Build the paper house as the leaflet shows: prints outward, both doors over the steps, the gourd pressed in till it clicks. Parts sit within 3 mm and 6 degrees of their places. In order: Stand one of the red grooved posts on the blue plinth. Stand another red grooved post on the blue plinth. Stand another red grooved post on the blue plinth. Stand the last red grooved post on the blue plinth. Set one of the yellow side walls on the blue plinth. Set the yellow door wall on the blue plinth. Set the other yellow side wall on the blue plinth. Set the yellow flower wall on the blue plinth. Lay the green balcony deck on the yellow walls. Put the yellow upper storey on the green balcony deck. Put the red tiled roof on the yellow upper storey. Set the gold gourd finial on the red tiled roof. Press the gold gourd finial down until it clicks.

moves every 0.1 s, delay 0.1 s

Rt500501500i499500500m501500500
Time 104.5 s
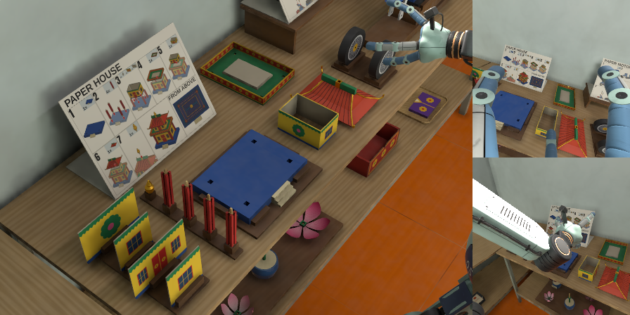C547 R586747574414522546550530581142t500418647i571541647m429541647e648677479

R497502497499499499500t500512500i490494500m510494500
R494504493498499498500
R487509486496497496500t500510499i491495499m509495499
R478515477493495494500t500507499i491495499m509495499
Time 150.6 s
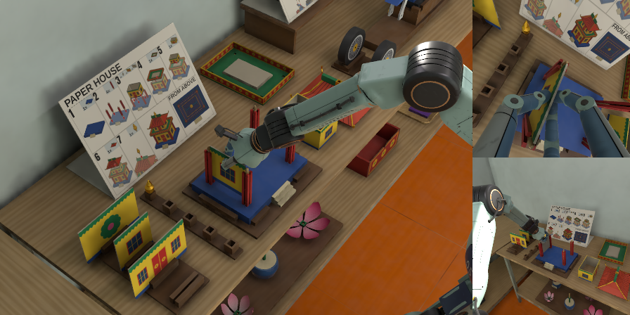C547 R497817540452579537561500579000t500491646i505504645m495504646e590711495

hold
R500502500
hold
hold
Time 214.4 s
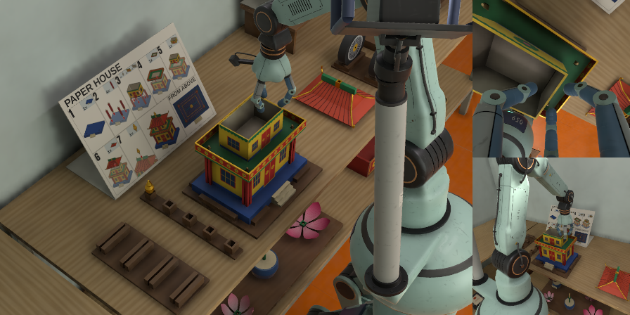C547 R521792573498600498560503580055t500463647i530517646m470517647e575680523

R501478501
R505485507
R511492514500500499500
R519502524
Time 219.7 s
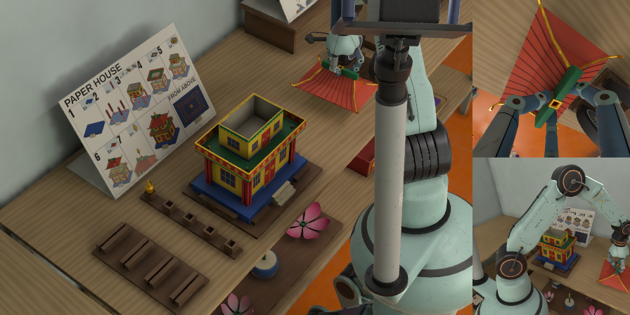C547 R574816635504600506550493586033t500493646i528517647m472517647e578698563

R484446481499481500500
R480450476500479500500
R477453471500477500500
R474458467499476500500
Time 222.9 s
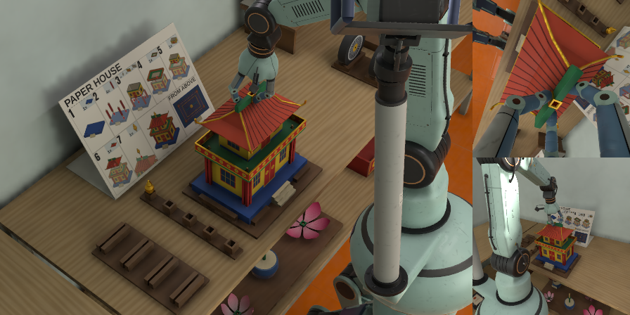C547 R511779558492599508421488561033t500493646i528517647m472517647e584677514

R500503500
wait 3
Rt500501500i500500499m500499500
Rt500499500i499500500m501500500
Rt500498500i502501500m498501500
Rt500496499i504501500m496501500
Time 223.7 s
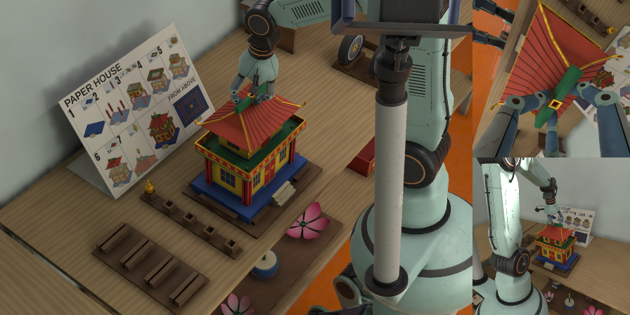C547 R511779558491599508421488561035t500491646i528518647m472518647e584677514

Rt500484500i510504500m490504500
Rt500471499i514507499m484507499
Rt500476500i508504499m490505499
Rt500487500i501500499m498501499
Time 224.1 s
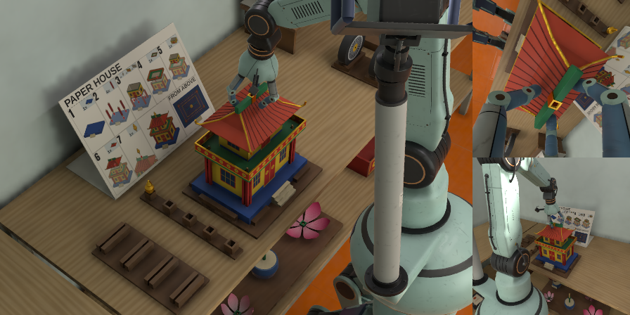C547 R511779558491599508421488561070t500465646i540524647m459524647e584677514

R500499500t500503501i490494500m510494500
R500495500t500504500i490494500
R500490500t500504500i490494500m510494500
R500483500t500503499i498498499m502499499
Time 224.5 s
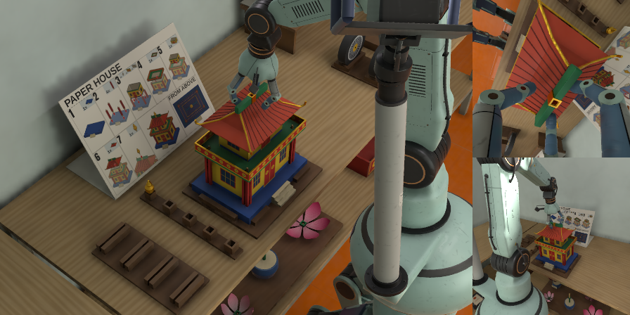C547 R511778558492599508421488561056t500466646i532518647m467519647e584677514

R499479500501496500500t500512497i489493496m511494496
R495482501501488499500t500500501i499499500m502499500
R488488502501480498500t500507498i488493497m512493497
R479494502501472497500t500496502i502501502m498501502
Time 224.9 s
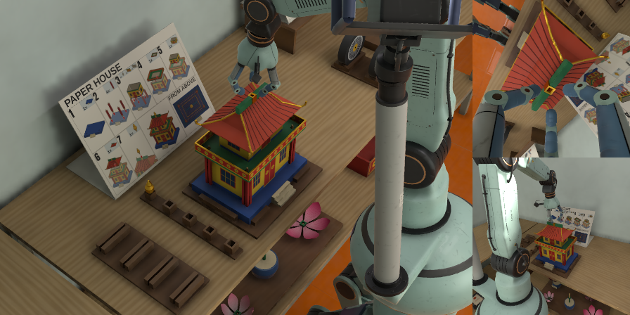C547 R509769558491599508412489546040t500472646i524514645m475514645e585677514

R472499502502468496500m499501502
R467504502502466496500m496502502
R464508501501466497500
R462512499500466497500
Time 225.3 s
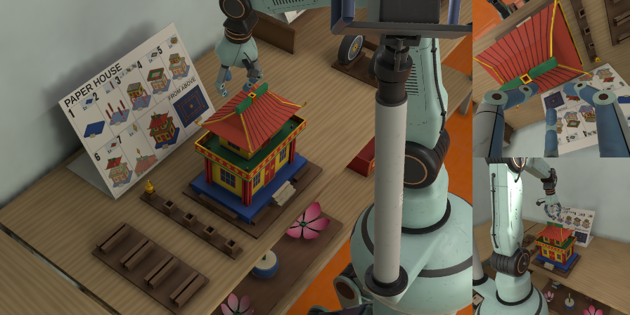C547 R495771559494600506400494497044t500470647i526515646m474515647e573680519

R461516498501466498500
R461519496501466498500
R461522494500466498500
R461526493500466498500
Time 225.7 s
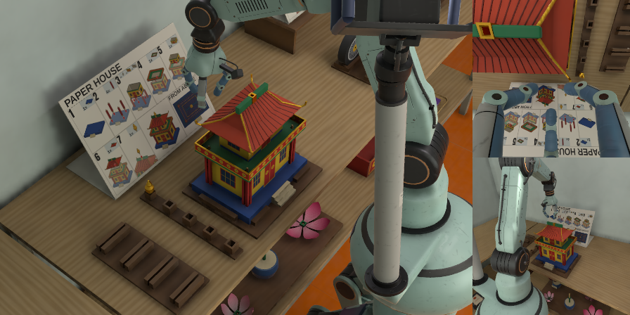C547 R478779557496600503415498448045t500470647i526515647m474515647e557687525

R461529491500466499500
R463532489500466499500
R465535487500466499500
R467538486500466499500
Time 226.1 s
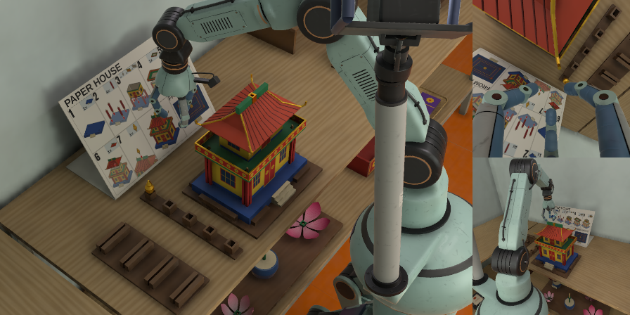C547 R461793552498600501452500412045t500470647i526515647m474515647e540698527

R469540485500466499500
R472543484500466499500
R475545484500466499500
R480546485500467500500
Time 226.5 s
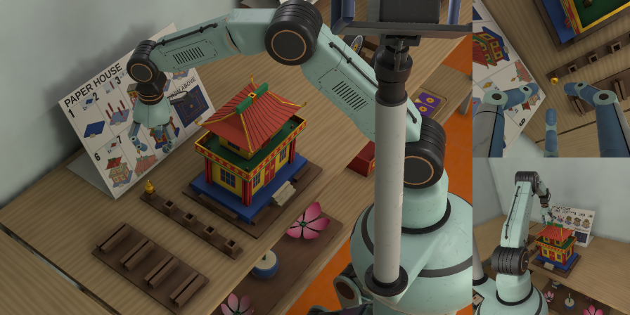C547 R449811545501600500502500400045t500470647i526515647m474515647e526712527

R485544487499470500500
R492537492500477501500
R497526497500485501500
R500516499500493501500
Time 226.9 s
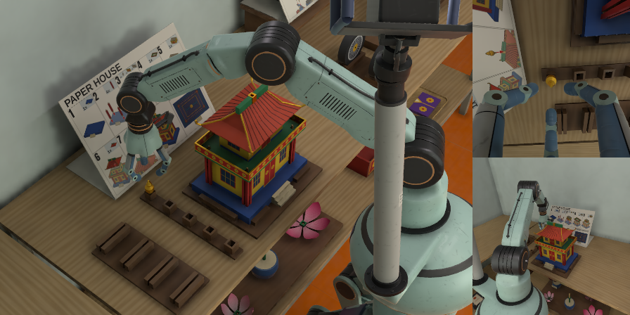C547 R445828541501600500537499407045t500470647i526515647m474515647e519722527

R500507500
R500503500
hold
R501500500
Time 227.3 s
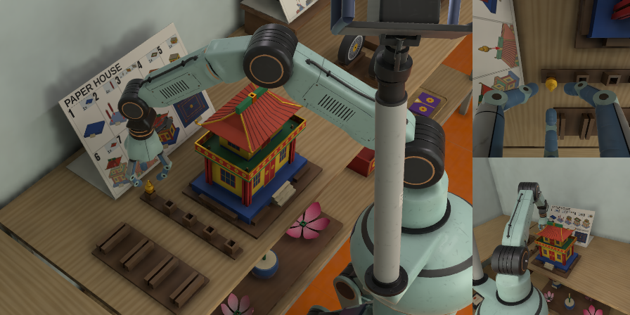C547 R445830541500600500538500408045t500470647i526515647m474515647e518723527

hold
R500503500
R500512500
R500519501
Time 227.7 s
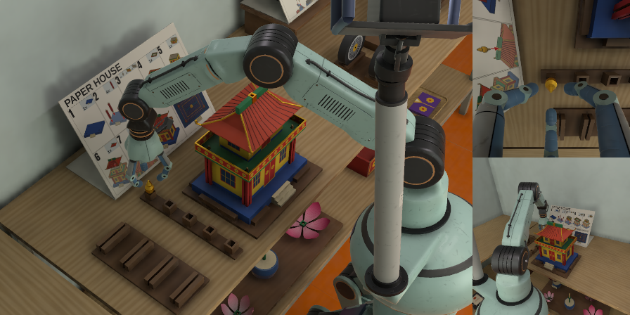C547 R445831541500600500538500408045t500470647i526515647m474515647e518723527

R500520501500499500500
R500516500
R500508500500500500500
hold
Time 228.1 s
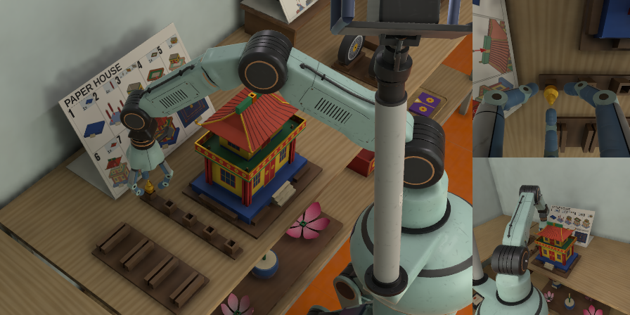C547 R445838541500600500539499408045t500470647i526515647m474515647e516727527

hold
Rt500506500i495498500m505497500
Rt500512501i493496502m507496502
Rt500513501i493496502m507496502
Rt500511499i492495500m508495500
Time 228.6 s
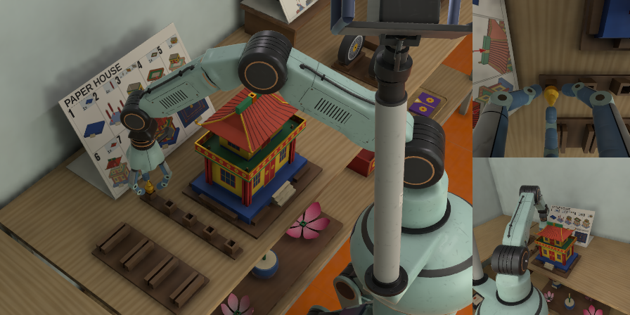C547 R445838541500600500539499408030t500480648i521512648m479512648e516727527

Ri491495498m509495498
hold
hold
Ri498499500
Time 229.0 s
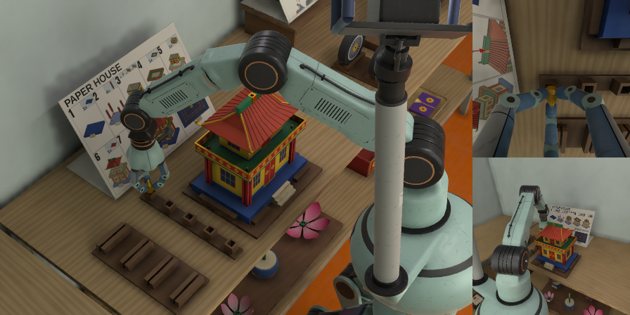C547 R445838541500600500539499408014t500486647i513508647m487507647e516727527

hold
hold
hold
R500496500
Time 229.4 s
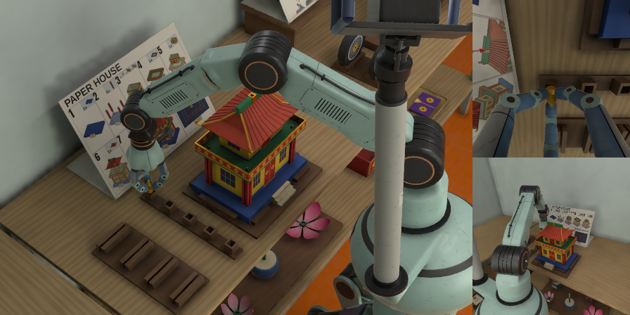C547 R445838541500600500539499408013t500486646i513507647m487507647e516727527

R500491500i498499499
R501483499
R503475498i497499498
R509465495m502499500
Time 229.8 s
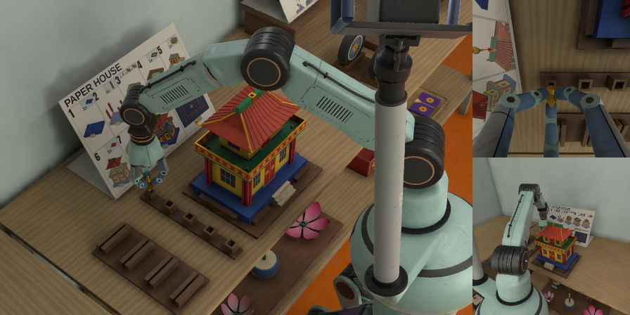C547 R445831541500600500539500408012t500486647i512507646m487507647e518723527

R514455492t500501500i497499499m503499500
R520448492m504499500
R525444493t500502500m505499499
R529443496i498499500
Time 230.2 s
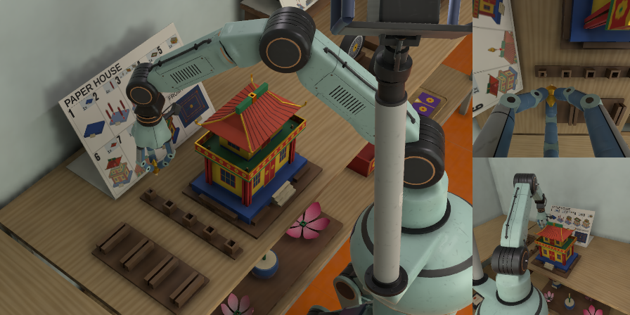C547 R454810538500600500539500408011t500486647i512507647m488507648e530706524

R531444499m505498497
R533447503m504498496
R536448506
R539451510
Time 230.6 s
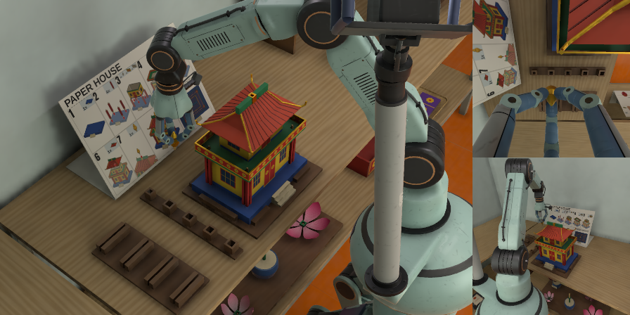C547 R468786539499600500539500408011t500487647i512506647m489507646e548691522

R541454512
R543458516500501499500
R546461520
R549466524
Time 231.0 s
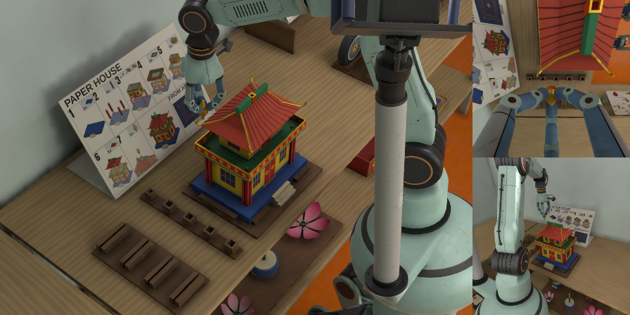C547 R484769544499600500538500408011t500487647i512506647m489507646e562684520

R549472525
R545482525
R538492523
R526503517
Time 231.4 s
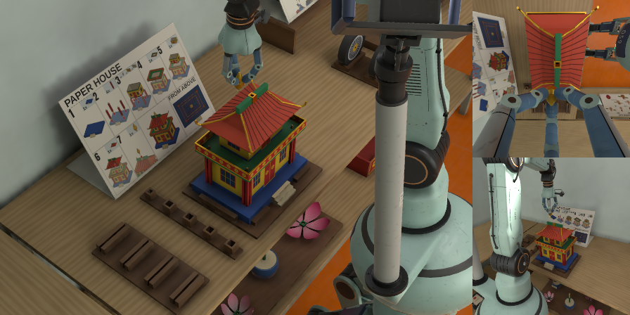C547 R506759556499600499538500407011t500487647i512506647m489507646e581678516

R514510510
R506511505
R501508502
R500504500
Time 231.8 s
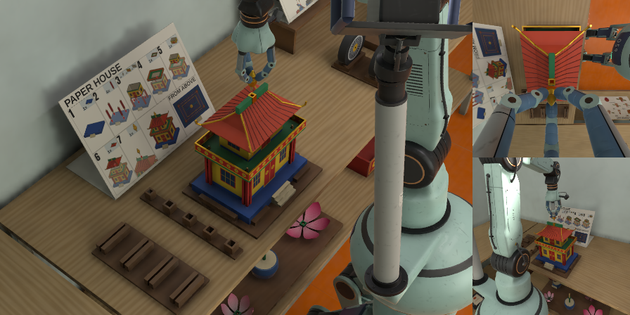C547 R510762558500600499538499407011t500487647i512506647m489507646e582677515

hold
hold
R500503500501500498500
R499506499501500497500
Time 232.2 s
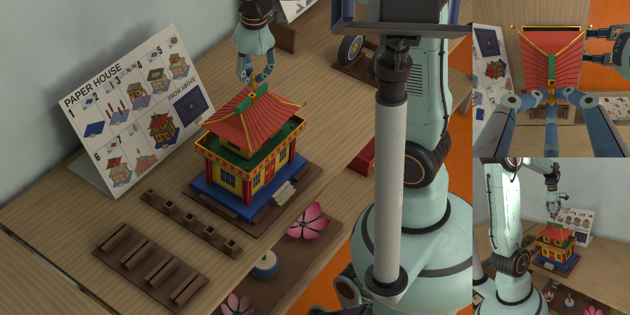C547 R510763558501600500538500407011t500487647i512506647m489507646e582678516

R499508499501500498500
R500507500
R500507500
R500507500
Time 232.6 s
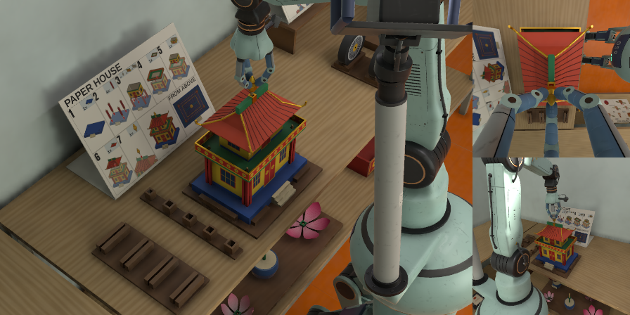C547 R510767558503600501538500407011t500487647i512506647m489507646e580678516

R500507500
R500506500
R500504500
R500502500
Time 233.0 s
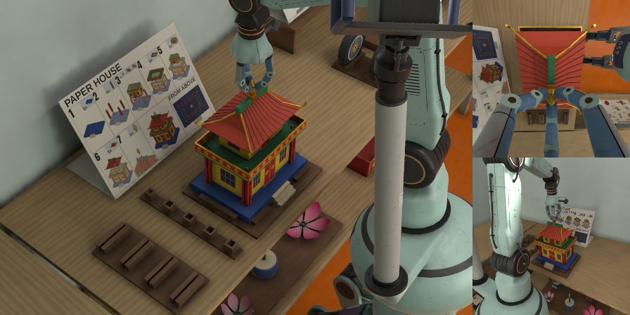C547 R510769558503600501538500407011t500486647i512506647m489507646e580678517

hold
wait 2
Rt500500499i500500499m500500501
Rt500500499i500500499
Rt500499500i501501500m499500500
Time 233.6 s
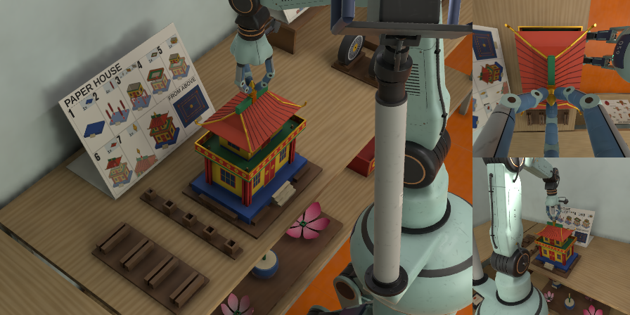C547 R510769558503600501538500407012t500486647i512507647m488508647e580678517

Rt500497500i503502500m497501499
Rt500495500i505503500m495503499
Rt500484500i513508500m486508500
Ri512507500m488507501
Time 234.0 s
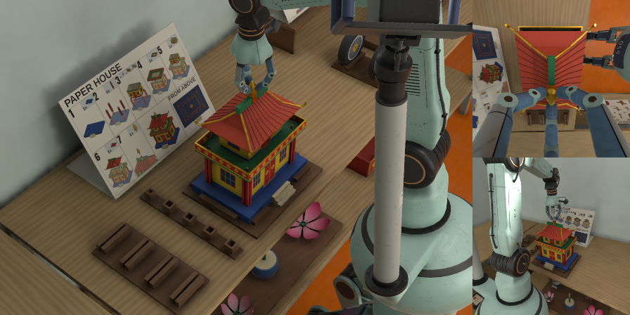C547 R510769558503600501538500407026t500479647i518510647m483511646e580678517

hold
hold
R500497500i501501500
R500493500m499500500
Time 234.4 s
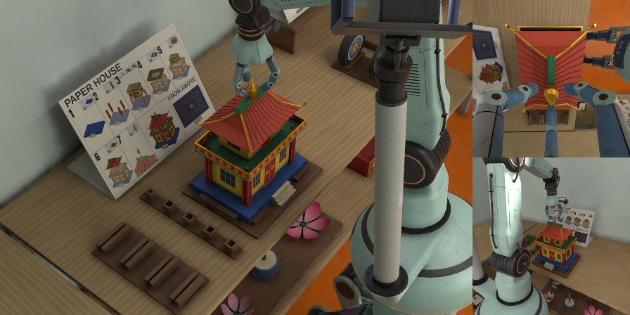C547 R510769558503600501538500407045t500469647i526515647m474515647e580678517

R500486500502500500500
R501481499505500502500
R502484498514499507500
R503489497523499511500
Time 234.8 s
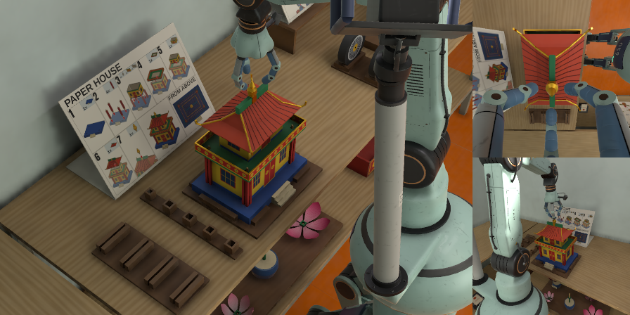C547 R510763558500600508538507408045t500469647i526515647m474515647e582677515

R502491496523500511500
R501493497519500510500
R500496499513499507500
R500497499507499504500
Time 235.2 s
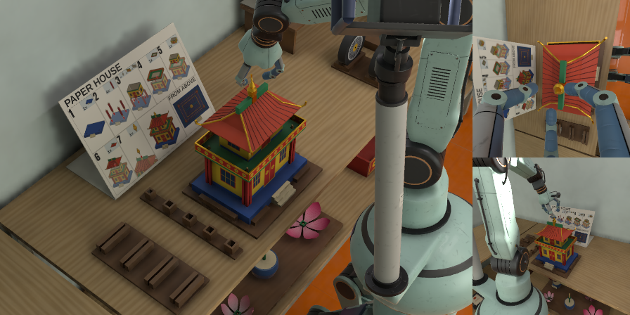C547 R510759558485591538535541416045t500469647i526515647m474515647e598676509

R500498499503500501500
hold
R500500500
hold
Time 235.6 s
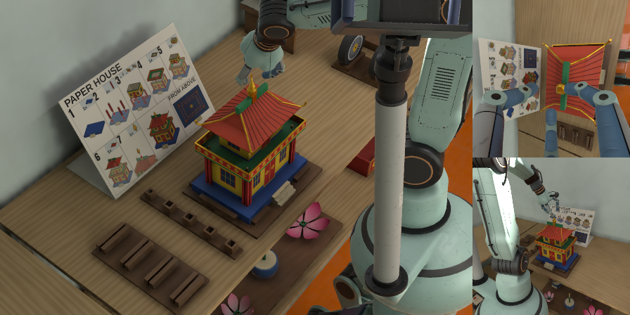C547 R510758558483589542535545418045t500469647i526515647m474515647e601676509

Rt500501500
Rt500512500i498499502m502499502
Rt500527501i496500506m503498506
Rt500545494i492499508m506496508
Rt500550483i487497505m511493506
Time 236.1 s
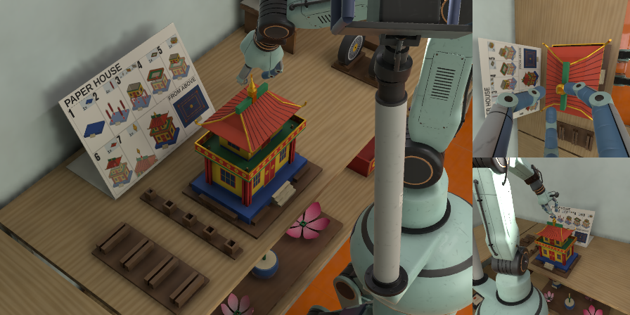C547 R510758558483589542535545418025t500496648i524516653m475514653e601676509

Ri489496502m509494503
Rt500518489
Rt500505497
Rt500496503i497498497m504498497
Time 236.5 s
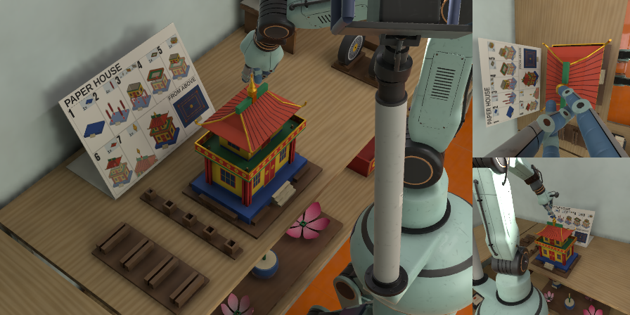C547 R510758558483589542535545418030t500531632i514513655m483509656e601676509

Rt500485510i496496485m505497485
Rt500476512i497495467m502500467
Rt500474511i506499460m497502459
Rt500482508i507503472m493505471
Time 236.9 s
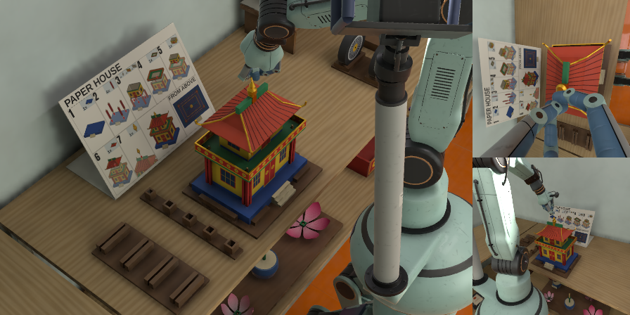C547 R510758558483589542535545418015t500518638i513505628m487505628e601676509

Rt500486507m497505482
Rt500494502i503503493m497503494
Rm498501497
R500501500
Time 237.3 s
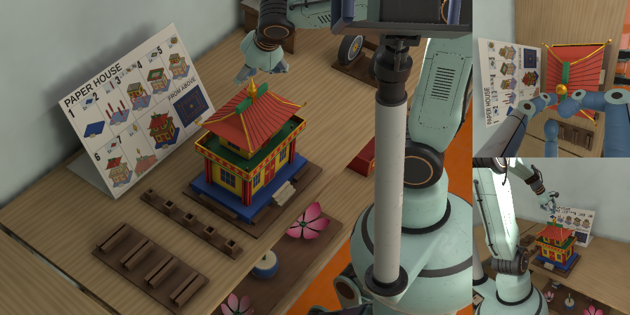C547 R510758558483589542535545418009t500501646i516509609m484509609e601676509

R500505500
R499509500i500500499
R499510500
R500509500
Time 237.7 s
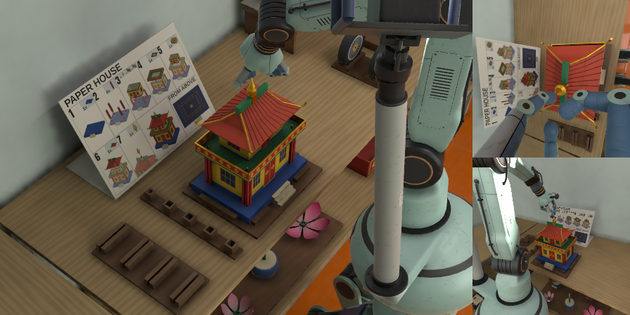C547 R510761558484589542535545418009t500500646i516510608m484509608e600676509

R500508500
R500506500
R500506500
R500506500
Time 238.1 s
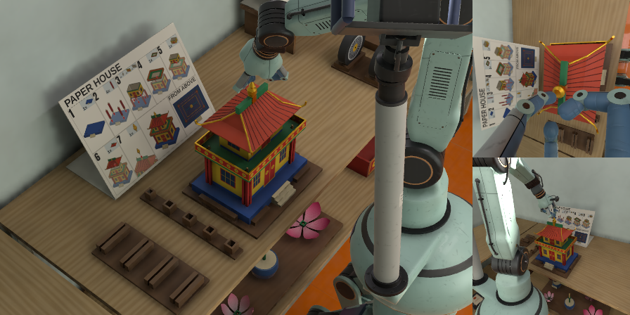C547 R510764558483589542535545418009t500500646i516510608m484509608e598676510

R500508500
R500509500
R500510500t500500501
R500512500
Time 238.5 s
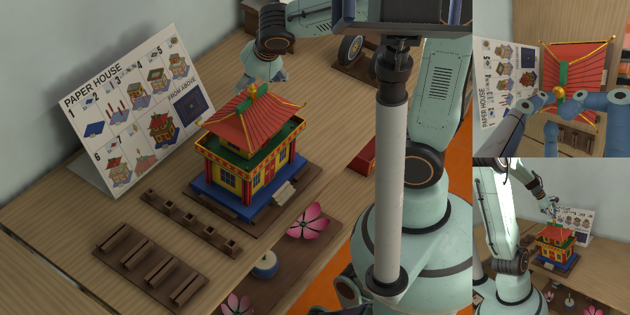C547 R510765557483589542534546418009t500500646i516510608m484509608e598676510

Rt500501501
R500512501
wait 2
R500510501t500502501
R500507501
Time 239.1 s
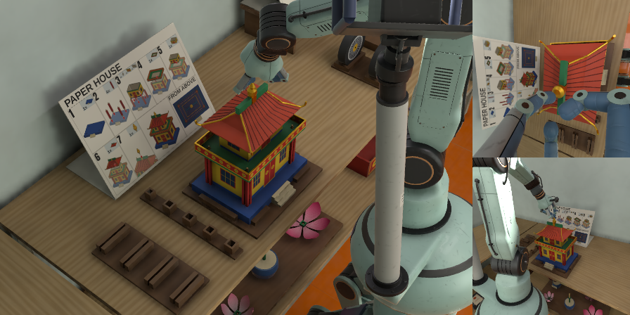C547 R510764557482589542534546418010t500499647i516510608m484509608e599676510

R500504501
R500502501
R500500501
R500497501
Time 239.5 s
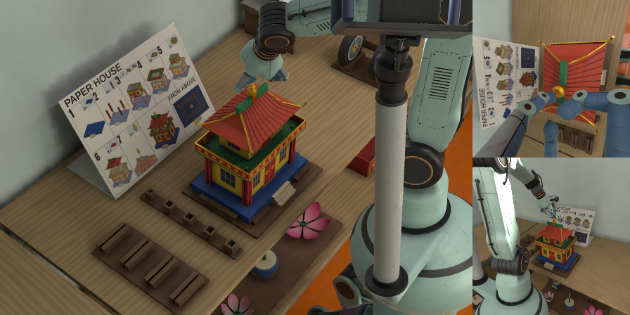C547 R510764557483589542535545418010t500501647i516510608m484509608e599676510

R500493500
R500489499
R502489495502500501500t500499499
R503490491504500502500
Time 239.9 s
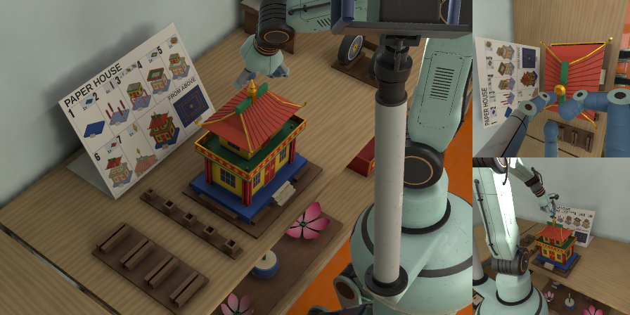C547 R510760557483589543534546418010t500501647i516510608m484509608e601676509

R506491487508500503500
R507491485512500505500
R507492483516500507500
R507494483518500507500
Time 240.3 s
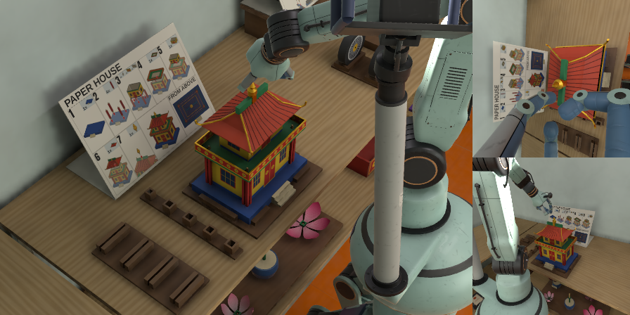C547 R513756551477579557531562428009t500500646i516510608m484509608e610677512

R506496484518500507500
R505497485516500507500
R505498486512500505500
R504499489508501503500
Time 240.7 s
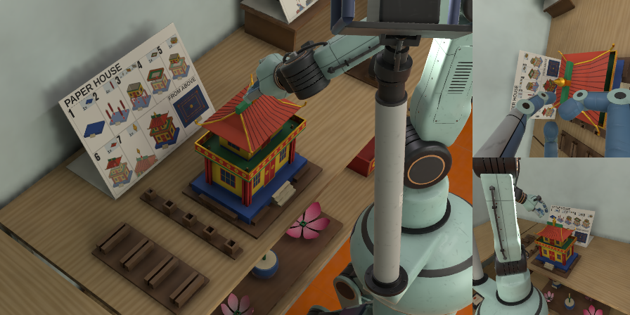C547 R515753544470560574524580445009t500500646i516510608m484509608e610678519

R503499492504501502500
R502500494502500501500
hold
hold
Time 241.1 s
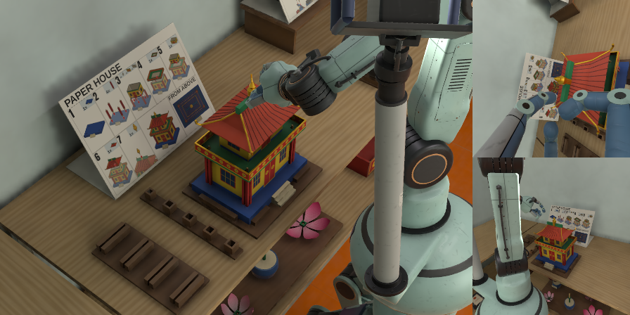C547 R516753542468556577522583449009t500500646i516510608m484509608e609678521

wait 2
Rt500499501i500500501
Rt500488505i503502511m497502511
Rt500461509i517510531m483510531
Rt500440504i540523537m460524537
